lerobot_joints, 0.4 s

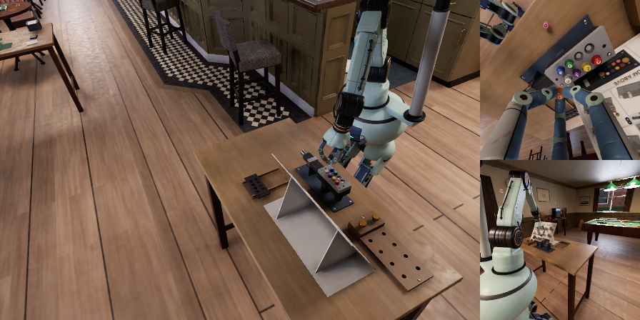R joints -35 23 101 -18 49 29, 424 251 166, 12 -11 -99, 95 31 8, 8, tips 0 -12 146, 10 6 146, -11 7 146. Torso joints 277. Base. Camera 1092 913 1003, -30 -68 -67, -88 47 -8
{"j1.pos": -34.8, "j2.pos": 22.9, "j3.pos": 101.4, "j4.pos": -18.0, "j5.pos": 48.7, "j6.pos": 28.7, "grip.pos": 6, "thumb_x.pos": 0.0, "thumb_y.pos": -12.5, "thumb_z.pos": 146.5, "index_x.pos": 9.7, "index_y.pos": 5.9, "index_z.pos": 146.4, "middle_x.pos": -11.0, "middle_y.pos": 6.6, "middle_z.pos": 146.2, "t1.pos": 277.2, "forward.pos": 0.0, "left.pos": 0.0, "turn_left.pos": 0.0}

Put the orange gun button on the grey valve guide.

{"j1.pos": -41.0, "j2.pos": 27.7, "j3.pos": 97.2, "j4.pos": -19.7, "j5.pos": 49.4, "j6.pos": 36.0, "grip.pos": 0, "thumb_x.pos": 0.0, "thumb_y.pos": -4.1, "thumb_z.pos": 141.9, "index_x.pos": -1.6, "index_y.pos": -0.8, "index_z.pos": 139.6, "middle_x.pos": -0.2, "middle_y.pos": 0.2, "middle_z.pos": 139.9, "t1.pos": 277.2, "forward.pos": 0.0, "left.pos": -0.1, "turn_left.pos": 0.0}
